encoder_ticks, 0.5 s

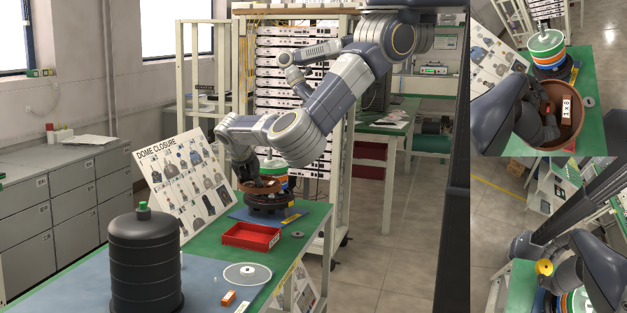R joints 54 86 -105 66 111 -107 -149, 410 -364 287, 0 0 -100, -95 32 0, 24, tips 15 25 124, 24 64 125, 6 63 126, -10 42 56, -22 42 51. L joints 54 50 -97 83 89 -58 -32, 416 81 175, -33 -19 -93, -50 87 0, 13, tips 17 -27 106, 18 -66 108, 6 -45 62, -10 -42 56, -22 -42 51. Torso joints 769. Base. Camera -111 1341 611, 42 -87 -25, -90 -44 0
2665,3028,856,2797,3312,830,351,24,15,25,124,24,64,125,6,63,126,-10,42,56,-22,42,51,2661,2619,950,2995,3060,1392,1686,13,17,-27,106,18,-66,108,6,-45,62,-10,-42,56,-22,-42,51,769,0,0,2048

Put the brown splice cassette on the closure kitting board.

2664,3028,856,2796,3312,830,351,9,16,42,120,22,54,122,6,57,123,-11,42,56,-21,42,51,2888,2561,860,2936,3081,1396,1504,0,18,-36,103,20,-56,103,6,-45,62,-10,-42,57,-21,-41,52,769,0,0,2048
